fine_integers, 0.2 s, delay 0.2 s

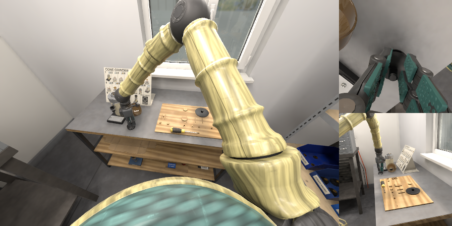R 712 105 53, 1 2 -100, -100 -8 -1, 23. Camera 129 -21 665, 69 -18 -70, -26 -97 0
71240,10471,5324,-22977,21177,94,2263

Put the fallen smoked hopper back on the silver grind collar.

71758,9922,9743,-22614,21217,295,7788
